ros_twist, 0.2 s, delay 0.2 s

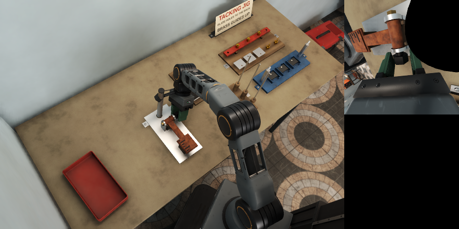R 456 -233 51, -20 47 -86, 83 -39 -40, 38. Base. Camera 295 304 1088, 16 -45 -88, -88 -47 8

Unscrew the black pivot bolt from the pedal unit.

twist: {linear: {x: 0.005, y: -0.002, z: -0.006}, angular: {x: -0.26, y: -0.71, z: 0.03}}
gripper: {position: 0.000}
cmd_vel: {linear: {x: -0.001, y: 0.000}, angular: {z: 0.00}}
